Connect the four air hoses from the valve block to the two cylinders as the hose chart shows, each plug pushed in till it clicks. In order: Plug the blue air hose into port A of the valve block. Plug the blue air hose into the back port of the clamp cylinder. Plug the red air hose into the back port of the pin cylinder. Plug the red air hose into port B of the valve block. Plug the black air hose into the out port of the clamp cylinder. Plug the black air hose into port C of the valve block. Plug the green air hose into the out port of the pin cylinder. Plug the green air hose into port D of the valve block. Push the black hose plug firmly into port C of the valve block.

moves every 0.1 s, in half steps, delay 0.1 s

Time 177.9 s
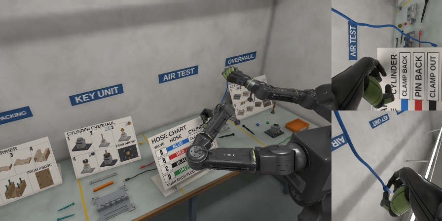C531 R579609537486455588401500485001t518537606i518560607m506546563r490543556l478542551e682647507 L541680507439579504489497401012t517472606i517434607m506456574r490460566l479461560e524661423

R544538505498504500500t500509494
R553528506498506500500t500510494i502491495
R555524506498508500500t501513492i502489493
R557520506500508500500t501515491i502487492
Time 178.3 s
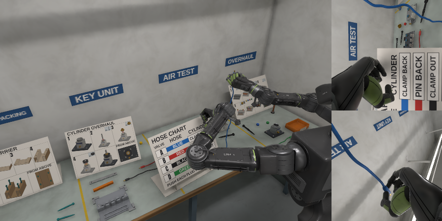C531 R588616538489456589401500488001t518537606i519560607m506546563r490543556l478542551e688652509 L541680507439579504489497401012t517472606i517434607m506456574r490460566l479461560e524661423

R557518506500508500500t500511494i501490495r500501499e541512507
R559518508498510500500t500509495i501492496e543510507
R559520508498510500500t501512493i502490494e540514505 L504498498
R557524508498510500500t501509494i502492495e538522503
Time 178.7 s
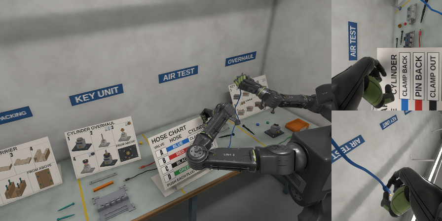C531 R600620540494457590400500494001t518537606i518560607m506546563r490544555l478542551e698655511 L541680507439579504489497401012t517472606i517434607m506456574r490460566l479461560e524661423

R557526506498510500500e536524502
R565536508498514502500e542524501
R577546511498518502500i501492496
R587560512496522500500t501510494i501491495
